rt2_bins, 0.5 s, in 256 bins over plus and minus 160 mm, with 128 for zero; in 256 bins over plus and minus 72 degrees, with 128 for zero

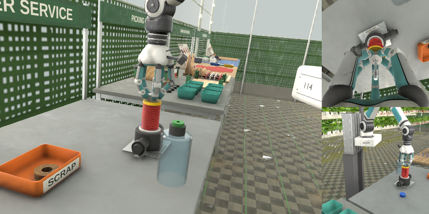R 470 -318 177, 0 0 -100, 98 -20 0, 26, tips 0 -20 146, 20 -6 146, 13 18 146, -12 16 146, -19 -7 146. Base. Camera 545 454 353, -13 -96 -27, -99 11 9

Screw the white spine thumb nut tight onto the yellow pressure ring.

0 128 127 128 127 128 26 236 128 128 128 128 128 128 128 128 128 128 128 129 128 129 128 128 128 128
